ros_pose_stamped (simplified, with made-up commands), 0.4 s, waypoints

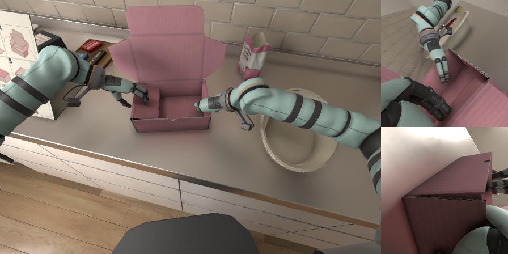R 504 -113 27, 61 -5 -79, 7 100 -1, 3, tips 13 32 103, 16 48 104, 4 48 104. L 509 110 70, 6 -26 -96, 4 97 -25, 41, tips 13 -13 105, 17 -65 105, 4 -66 105. Base. Head -7 50. Camera 123 -7 485, 56 -8 -83, -12 -99 2
right_pose: {position: {x: 0.5038, y: -0.1126, z: 0.0272}, orientation: {x: 0.030, y: 0.947, z: -0.014, w: 0.321}}
right_gripper: {position: 0.0034}
right_thumb: {thumb_x: 0.0127, thumb_y: 0.0319, thumb_z: 0.1032}
right_index: {index_x: 0.0163, index_y: 0.0476, index_z: 0.1039}
right_middle: {middle_x: 0.0041, middle_y: 0.0483, middle_z: 0.1036}
left_pose: {position: {x: 0.5092, y: 0.1102, z: 0.0700}, orientation: {x: 0.016, y: 0.991, z: -0.129, w: 0.032}}
left_gripper: {position: 0.0407}
left_thumb: {thumb_x: 0.0128, thumb_y: -0.0125, thumb_z: 0.1046}
left_index: {index_x: 0.0173, index_y: -0.0653, index_z: 0.1052}
left_middle: {middle_x: 0.0038, middle_y: -0.0662, middle_z: 0.1054}
base: {forward: 0.0000, left: 0.0000, turn_left: 0.000}
head: {pan: -0.122, tilt: 0.867}

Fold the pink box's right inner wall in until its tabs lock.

right_pose: {position: {x: 0.5049, y: -0.1156, z: 0.0186}, orientation: {x: 0.023, y: 0.939, z: -0.007, w: 0.343}}
right_gripper: {position: 0.0000}
right_thumb: {thumb_x: 0.0174, thumb_y: 0.0619, thumb_z: 0.0857}
right_index: {index_x: 0.0168, index_y: 0.0290, index_z: 0.0947}
right_middle: {middle_x: 0.0043, middle_y: 0.0399, middle_z: 0.0994}
left_pose: {position: {x: 0.5157, y: 0.0993, z: 0.0620}, orientation: {x: 0.015, y: 0.993, z: -0.102, w: 0.055}}
left_gripper: {position: 0.0488}
left_thumb: {thumb_x: 0.0127, thumb_y: -0.0086, thumb_z: 0.1046}
left_index: {index_x: 0.0174, index_y: -0.0707, index_z: 0.1056}
left_middle: {middle_x: 0.0031, middle_y: -0.0709, middle_z: 0.1053}
base: {forward: 0.0000, left: 0.0001, turn_left: 0.000}
